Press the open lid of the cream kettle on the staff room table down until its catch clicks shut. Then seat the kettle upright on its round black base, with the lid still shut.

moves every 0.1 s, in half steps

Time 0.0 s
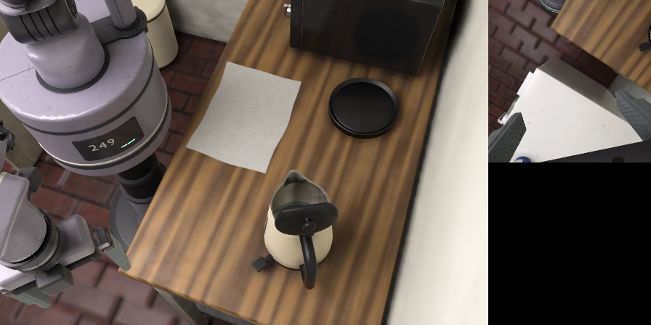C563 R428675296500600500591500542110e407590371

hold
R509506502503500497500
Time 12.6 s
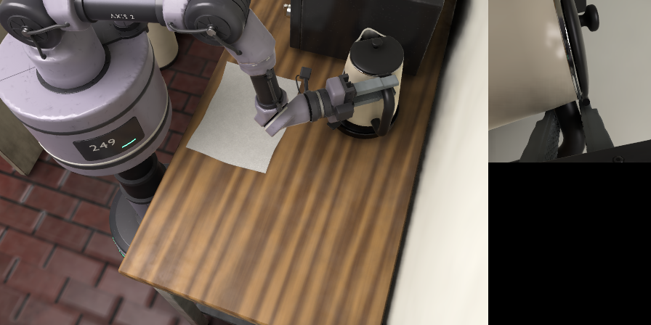C563 R566727413597500523500400501025e477650402

R496514499
R496508499
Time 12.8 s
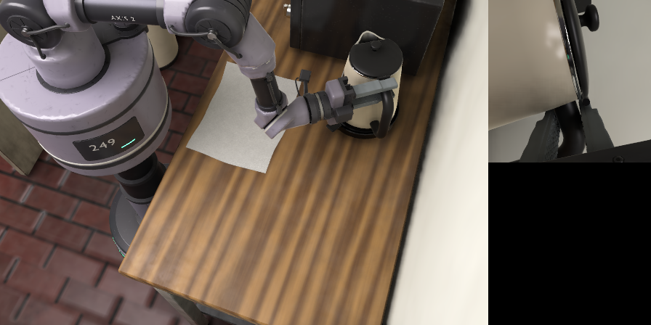C563 R566729413597500523500400501025e477652402

R497504500
hold
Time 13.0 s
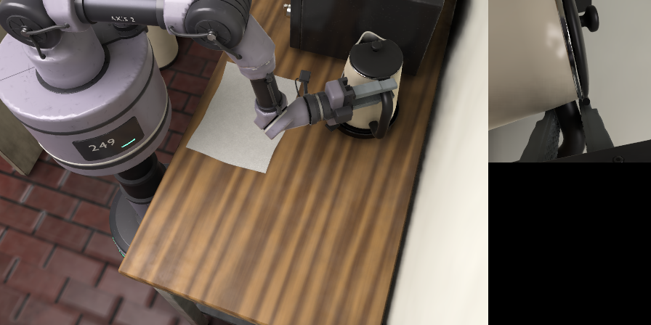C563 R566729413597500523500400500025e477653402

hold
R499504501499500501521
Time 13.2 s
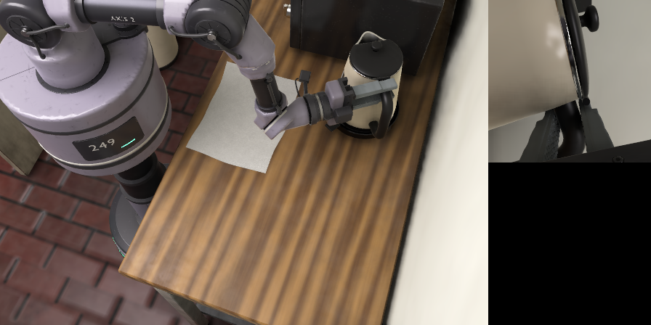C563 R566729413597500523500400501025e477653402

hold
hold
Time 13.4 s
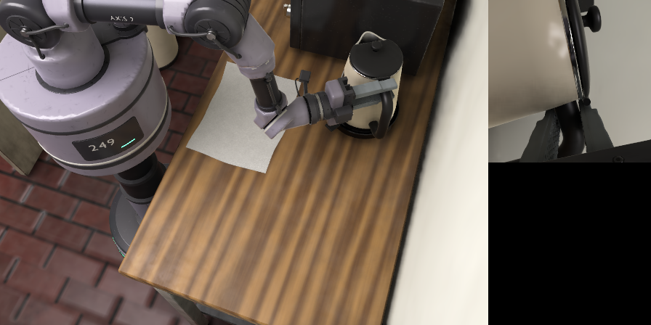C563 R566729413597500523500400503025e477652402

R499504501504500501500
hold
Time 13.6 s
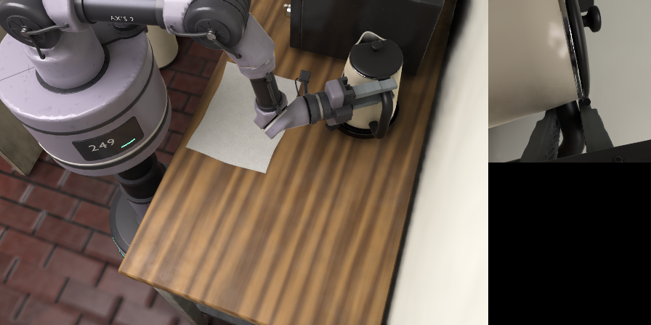C563 R566729413597500523500400503025e477652402

hold
hold
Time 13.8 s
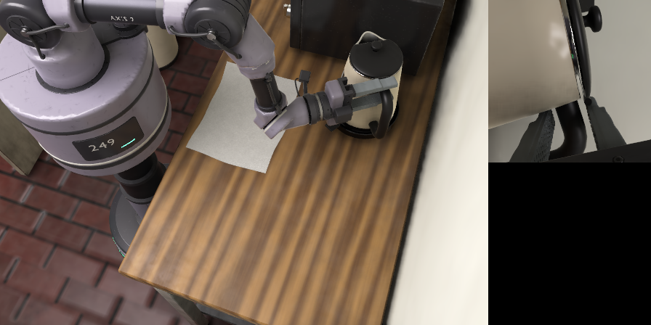C563 R566730413597501523500400502046e477653402

hold
hold
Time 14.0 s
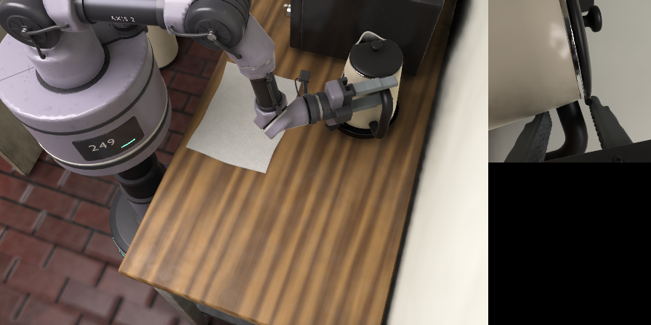C563 R566730413597500523500400501046e477653402

hold
R494500497
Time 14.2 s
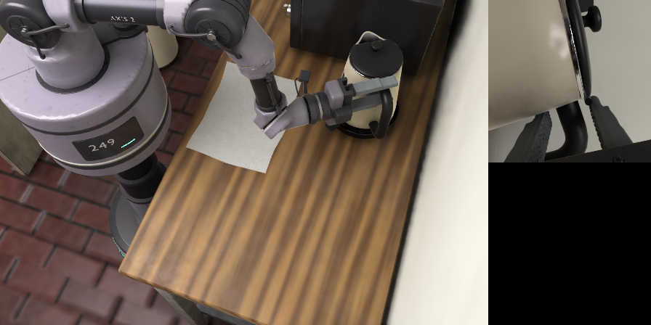C563 R565730413597500523500400501046e477653402

R484500494
R468498484500500500504
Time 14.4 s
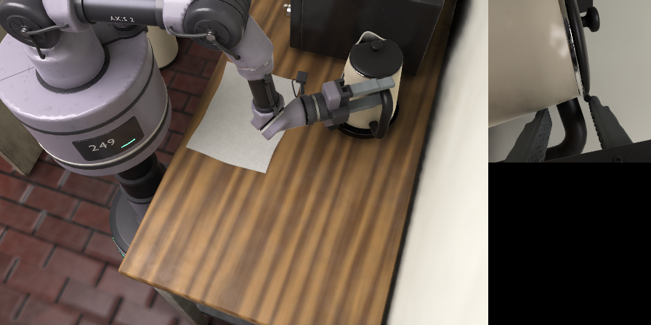C563 R563730412597501523500400501046e477652401

R451496474
R442486463500500500530
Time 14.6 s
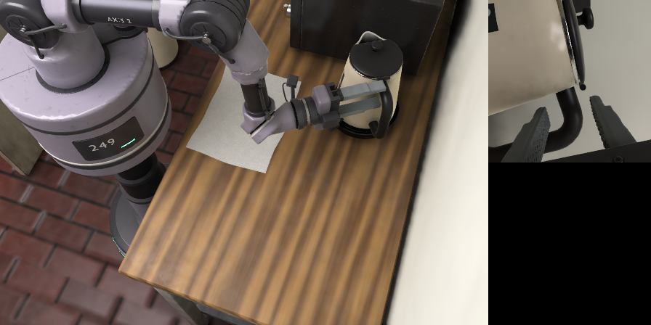C563 R557729409597501523501400501061e476651398

R441470449
R447462443501498499530
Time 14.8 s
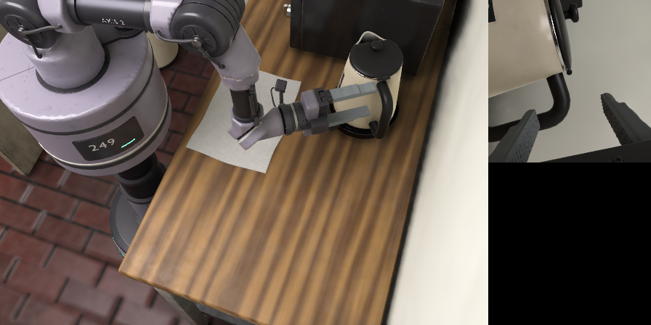C563 R550725403597501522501400501086e474646393

R454458444
R466464455499500499513
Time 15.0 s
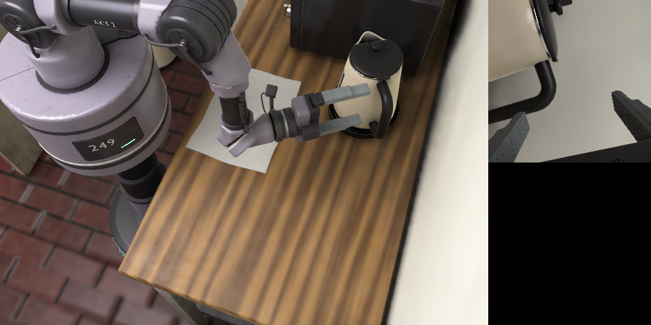C563 R546721397597501523501400501110e471642387

R476476470499500499500
R488488483
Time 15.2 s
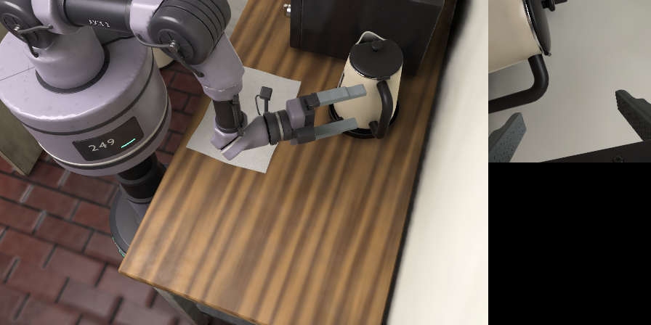C563 R543718394597501523501400501110e469639384

hold
hold
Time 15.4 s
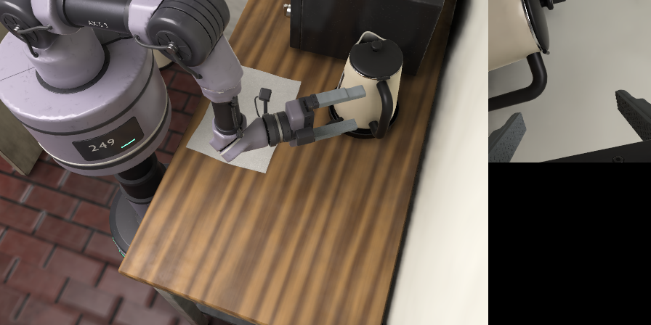C563 R543718394597501523500400501110e468639383

R500500500
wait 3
R501502501
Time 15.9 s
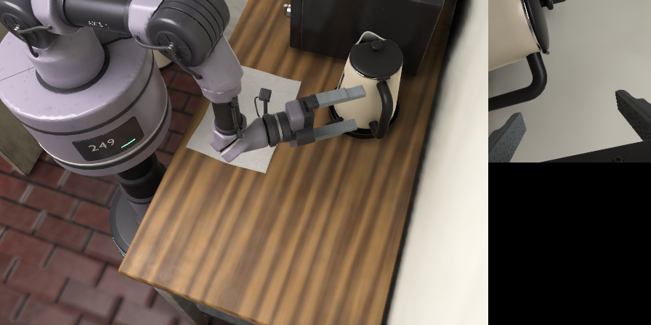C563 R543718394597501523500400501110e468639382

hold
hold
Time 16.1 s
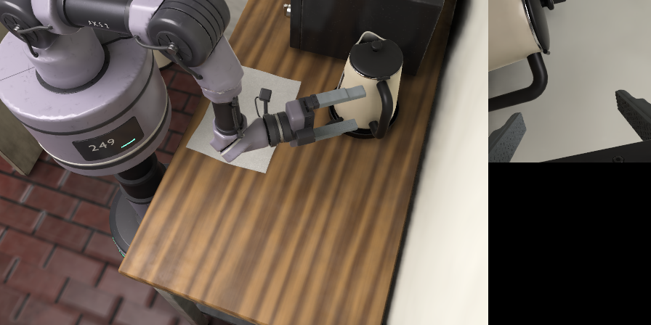C563 R543719394597501523500400501110e468639383

hold
hold
